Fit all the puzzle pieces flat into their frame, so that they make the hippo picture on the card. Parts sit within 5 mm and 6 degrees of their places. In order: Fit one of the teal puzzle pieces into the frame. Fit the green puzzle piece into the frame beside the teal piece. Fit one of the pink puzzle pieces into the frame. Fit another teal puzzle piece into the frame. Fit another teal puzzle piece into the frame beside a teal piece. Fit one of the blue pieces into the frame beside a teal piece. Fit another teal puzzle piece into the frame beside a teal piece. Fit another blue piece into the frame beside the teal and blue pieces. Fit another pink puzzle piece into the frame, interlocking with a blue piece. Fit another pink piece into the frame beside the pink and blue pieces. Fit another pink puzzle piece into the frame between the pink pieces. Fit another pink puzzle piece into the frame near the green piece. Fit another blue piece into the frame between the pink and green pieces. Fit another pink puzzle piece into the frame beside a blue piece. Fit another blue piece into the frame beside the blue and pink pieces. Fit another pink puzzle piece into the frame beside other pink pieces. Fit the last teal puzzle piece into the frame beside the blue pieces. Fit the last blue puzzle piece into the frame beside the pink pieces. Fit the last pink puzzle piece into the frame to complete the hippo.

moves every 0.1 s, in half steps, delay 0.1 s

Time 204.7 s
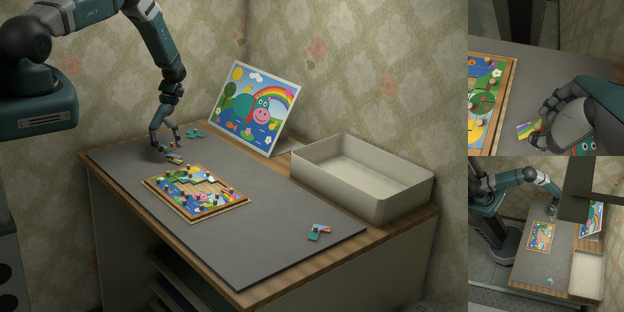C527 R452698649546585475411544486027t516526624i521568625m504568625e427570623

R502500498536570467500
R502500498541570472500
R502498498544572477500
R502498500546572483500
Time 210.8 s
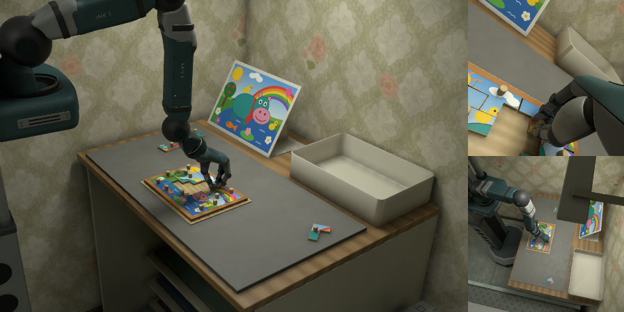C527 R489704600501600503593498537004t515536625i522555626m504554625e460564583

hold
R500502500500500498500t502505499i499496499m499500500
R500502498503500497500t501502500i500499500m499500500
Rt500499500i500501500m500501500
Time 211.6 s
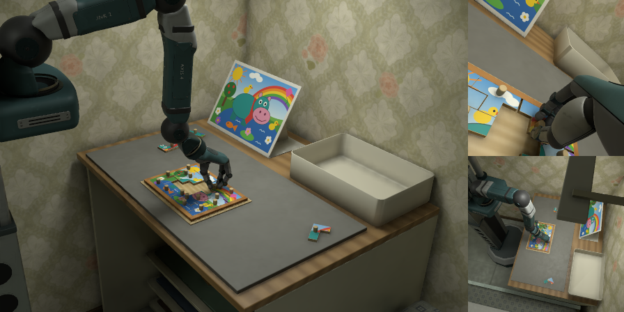C527 R489704600503600504593496537016t515530625i522561627m505560625e460564583

R493464533500492500500t500496500i499507499
R486474568500484500500
R478490602498476502500i500499500
R477498618498472502500
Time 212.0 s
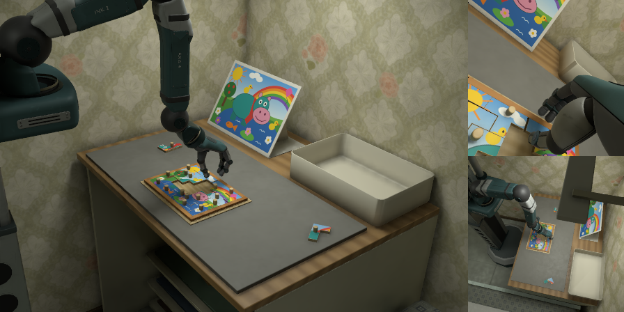C527 R486698614502600504588496548027t515526625i521568626m504568625e454559591

R474498621498472500500
R472498623500474500500
R472498623500476502500
R474500621500476502500
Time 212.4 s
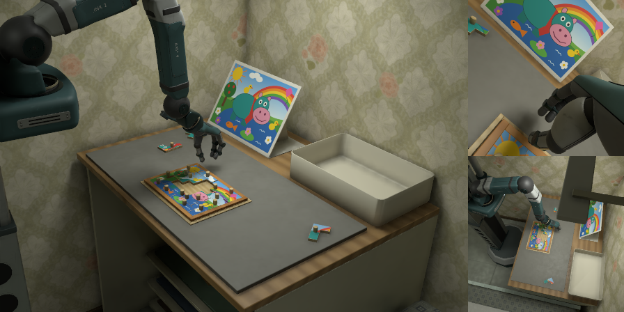C527 R481698640501600502576498564027t515526625i521567626m504568625e446560604

R472500621500478500500
R472500621500478500500
R472498621498480502500
R472500621498480502500
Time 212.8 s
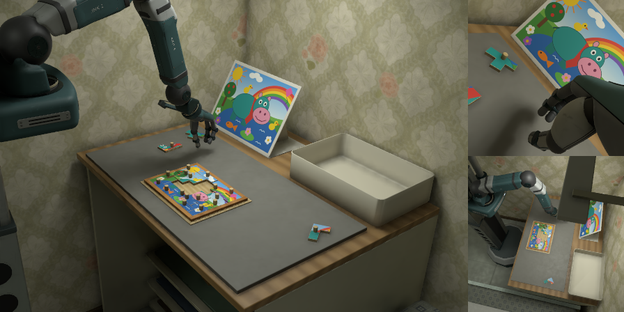C527 R477698663500600501566499575027t515526625i521567626m504568625e440564612

R472498621500482500500
R473500617500484500500
R474502611500484500500
R479510588500488500500
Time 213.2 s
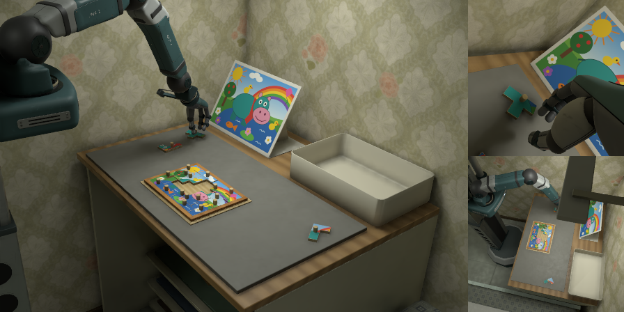C527 R471698689499600499555501583027t515526625i521567626m504568625e432572620

R486516558502494500500
R492512527502496498500
R496504507
hold
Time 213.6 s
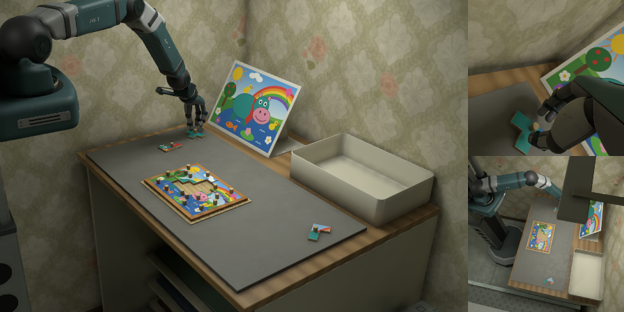C527 R469701700500600499551501586027t515526625i521567626m504568625e428581624

hold
R504506501t500506500i500494500m500496501
R506510501500502500500
R504516501t500506499i500494499m500496500
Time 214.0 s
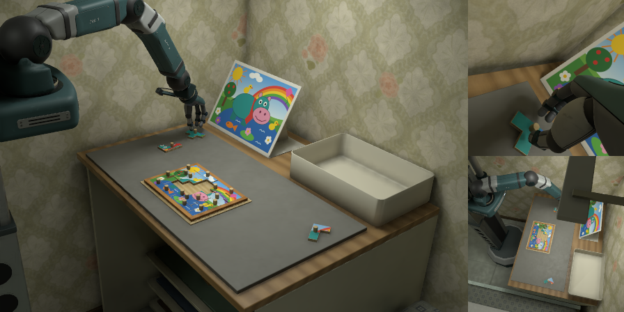C527 R469702700500600500551500586020t515529625i521563626m504565626e428582624

R500518500t500506500i500494500m500494500
R500514500500500500500t500505500i500494500m500494500
R500510500
Rt500505500i500494500m500494500
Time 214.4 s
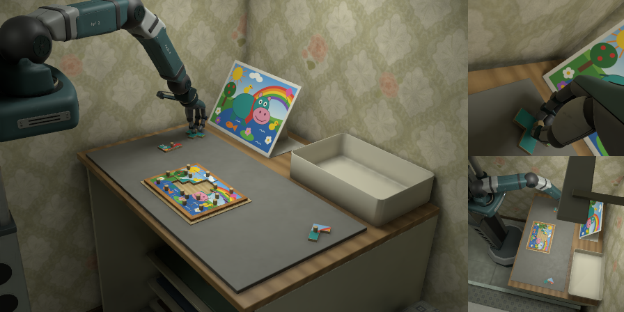C527 R469705700500600500551500586009t515535625i521558626m505560626e428585624

Rt500501500i500499500m500494500
R500500500m500494499
Rt500505498i499497498m500499498
R500496498t500507498i499496499m500500499
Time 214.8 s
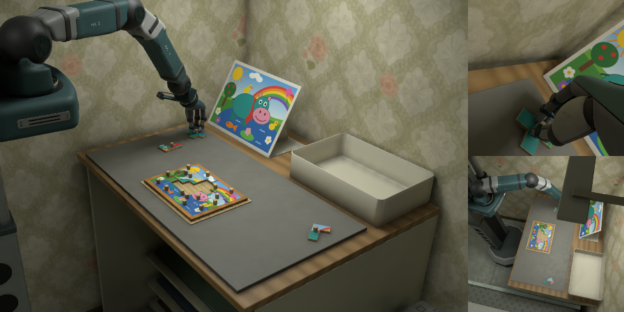C527 R469705700500600500551500586006t516535625i521556626m504555626e428586624

R500472498i500496499
R499444494501506504500
R493436474508528518500m500498499
R488442452513552533500
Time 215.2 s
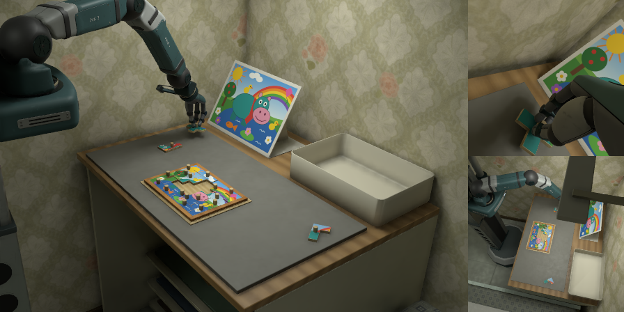C527 R469697699497600501555501583004t515537624i522554626m504557626e428579624

R484466439513566544500
R483490435510572547500
R483502437504574548500m500497499
R482504439496574548500i499497499
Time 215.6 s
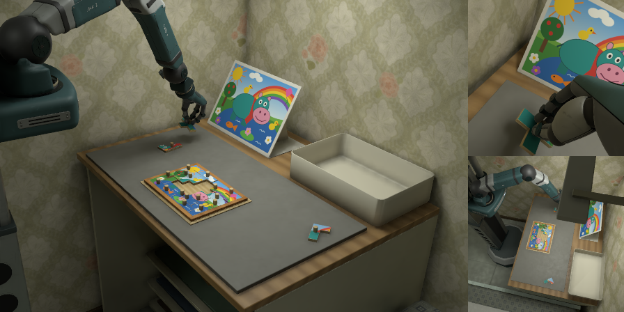C527 R464691687471594519587518547003t515537624i522554625m504557626e430565620

R482504439488574549500
R484502441480574547500
R483502443472574543500
R481502445467572540500
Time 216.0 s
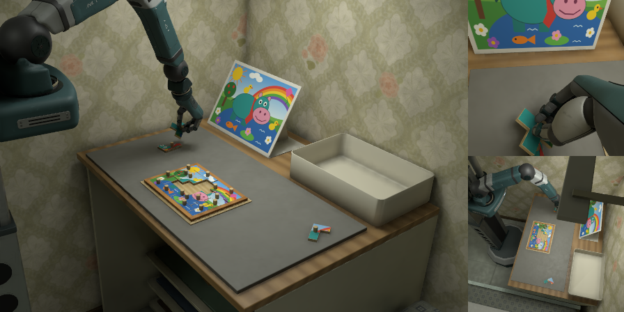C527 R459691674454583533586551492003t515537625i521554625m504557626e431560617

R481502447462572537500
R481500447456572532500
R478500448454572525500
R476500450449570520500
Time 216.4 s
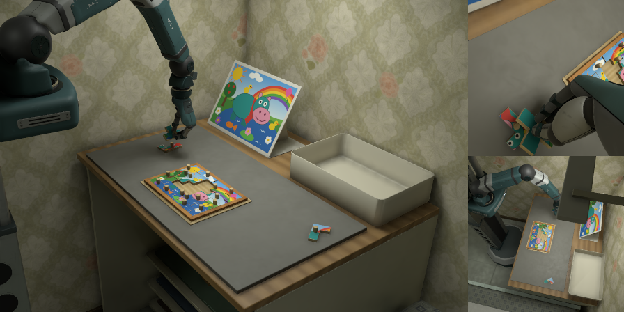C527 R455691663453581536551558436003t515537625i521554625m504557626e432560617

R472498447448570512500
R470498447449572501500
R469498444448572493500
R467504444450570485500
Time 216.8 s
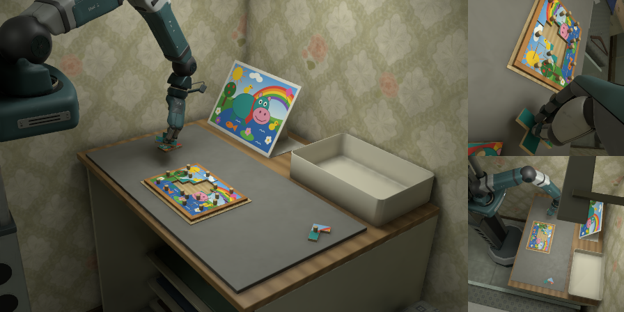C527 R450691650466590526502529404003t515537625i521554625m504557626e432564618

R468530448457562481500
R475556456466552478500
R485560474481530486500
R494550491493510496500
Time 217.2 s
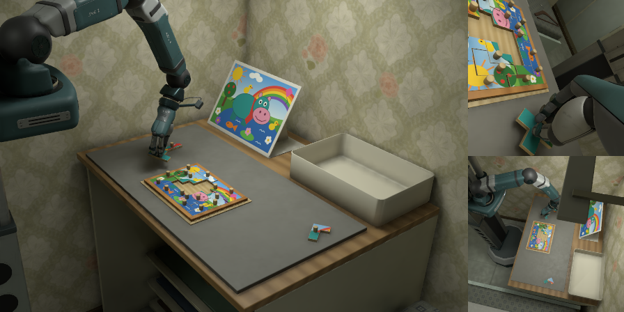C527 R445699639488599509462504407003t515537625i521554625m504557626e431571621

R496532499498500500500
R497516503
R497506503
hold
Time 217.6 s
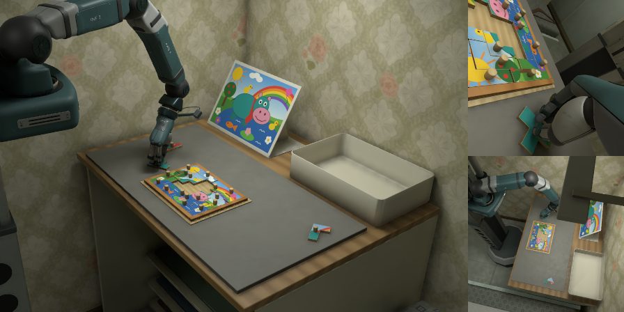C527 R444706639489599507461502408003t515537625i521554625m504557626e431578622

hold
hold
R500500498502500498500t500502499i500499499m500499499
R500500498505500497500t500499500i500499500m500499500
Rt500498500i500502500m500502500
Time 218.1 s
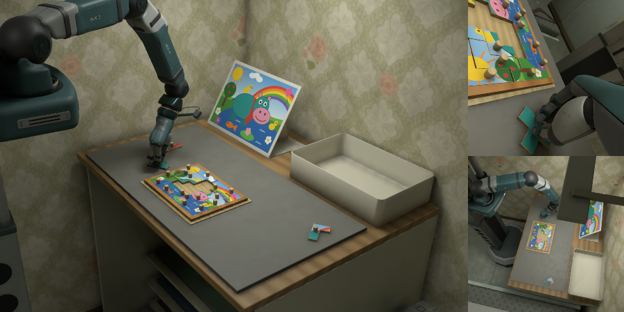C527 R444706639489599508461503408003t515537625i521554625m504557626e431578622

Rt500496500i500505500m500505500
R500496500t500490500i500513500m500510500
R500490500500498502500i500513500m500510499
R500470500503492505500
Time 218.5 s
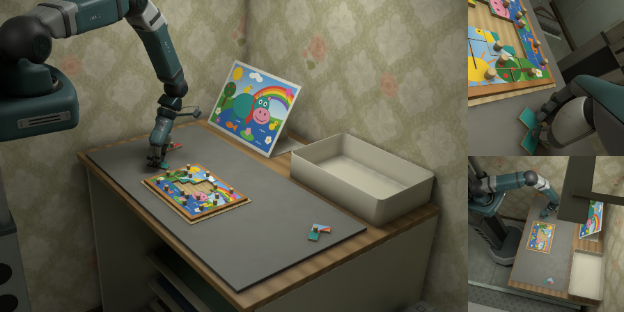C527 R444705639490599509461505408017t515530625i521561625m504564626e431576622

R500454498510482508500i500504500m500503500
R503464497527460518500
R505486495540440523500m500499500
R505498495547430518500m500499500
